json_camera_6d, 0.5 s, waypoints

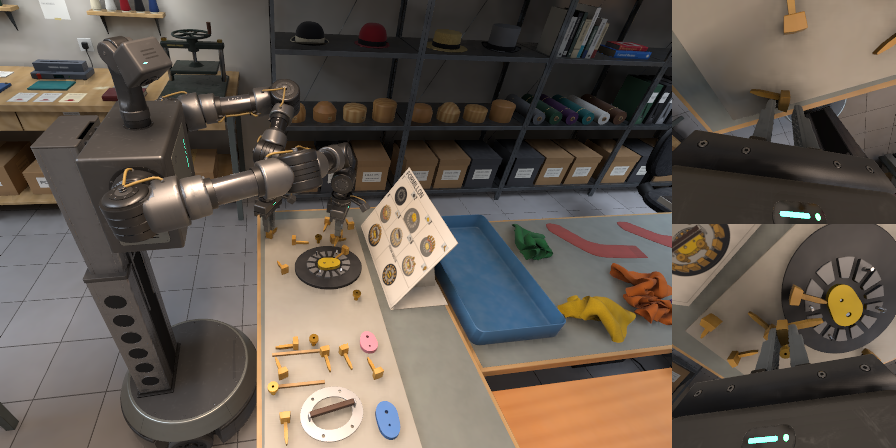R 9 23 1290, -7 79 61, -25 58 -78, 14. L -240 7 1337, -7 79 61, -38 54 -75, 24. Base. Camera 904, 7 -79 -61
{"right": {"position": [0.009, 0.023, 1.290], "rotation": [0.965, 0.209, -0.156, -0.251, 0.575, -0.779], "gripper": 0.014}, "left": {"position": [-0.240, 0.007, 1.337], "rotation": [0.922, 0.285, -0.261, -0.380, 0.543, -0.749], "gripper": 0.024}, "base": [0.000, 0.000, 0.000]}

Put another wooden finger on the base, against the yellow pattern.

{"right": {"position": [0.006, 0.043, 1.316], "rotation": [0.961, 0.214, -0.174, -0.268, 0.573, -0.774], "gripper": 0.008}, "left": {"position": [-0.240, 0.008, 1.336], "rotation": [0.922, 0.285, -0.261, -0.380, 0.543, -0.749], "gripper": 0.024}, "base": [0.000, 0.000, 0.000]}
